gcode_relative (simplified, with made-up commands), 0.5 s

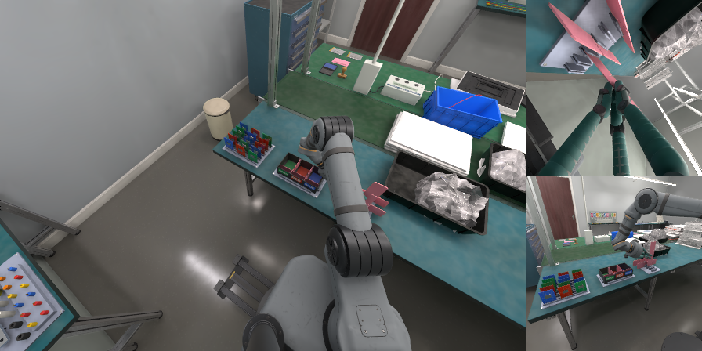R 512 73 872, -1 -90 -44, 100 0 -3, 7. Base. Camera -1 208 1584, 45 30 -84, 56 -83 0

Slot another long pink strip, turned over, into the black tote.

G91 G1 X-1.0 Y17.6 Z55.7 A17.4 B-0.5 C-0.1 S0.1
